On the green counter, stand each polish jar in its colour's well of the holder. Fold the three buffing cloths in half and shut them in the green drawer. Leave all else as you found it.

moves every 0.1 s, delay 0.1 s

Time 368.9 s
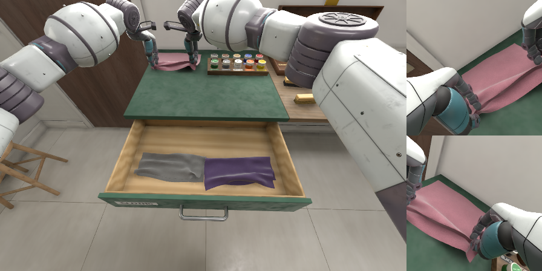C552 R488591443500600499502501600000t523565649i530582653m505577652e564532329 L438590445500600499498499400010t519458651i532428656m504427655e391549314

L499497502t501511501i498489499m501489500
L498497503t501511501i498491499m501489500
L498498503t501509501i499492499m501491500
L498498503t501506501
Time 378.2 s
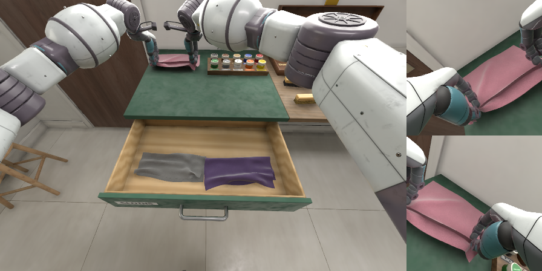C552 R488591443500600499502501600000t523565649i530582653m505577652e564532329 L439591444500600499498499400000t524446653i531426653m504437654e391550314

B463500499
B450499499
B441499499
R500497498501500500500 B435499499
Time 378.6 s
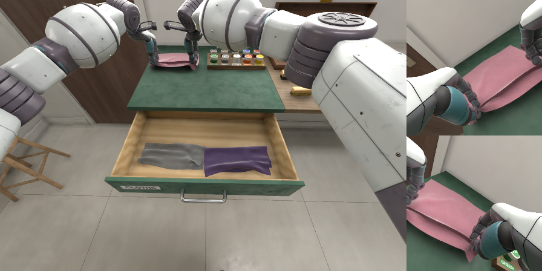C552 R488591443500600499502501600000t523565649i530582653m505577653e564532332 L439591444500600499498499400000t524446653i531426653m504437654e391550317

B433499499
R500501500 B434499499
B439499499
B448500499
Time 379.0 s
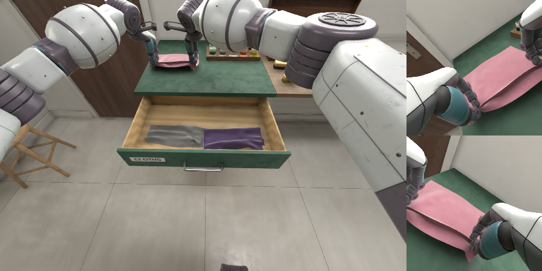C552 R488591443500600500502500600000t523565649i530582653m505577653e564532333 L439590444500600499498499400000t524446653i531426653m504437654e391550317

B459500499
B473500500
B488500500
hold
